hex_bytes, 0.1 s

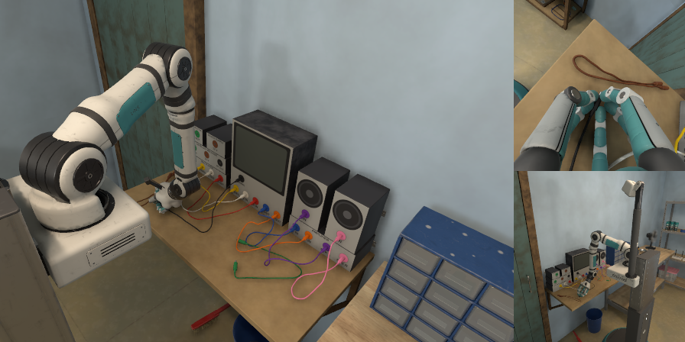R -319 832 1015, -53 70 49, 80 22 55, 16, tips 0 -16 147, 15 -5 147, 10 13 147, -7 14 147, -14 -8 147. Base. Camera 853, 4 55 83, 100 -7 0

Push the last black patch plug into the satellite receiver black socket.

8377F77CE800800800DB28008008008008008008008008008008008007ED81C7FF800800800
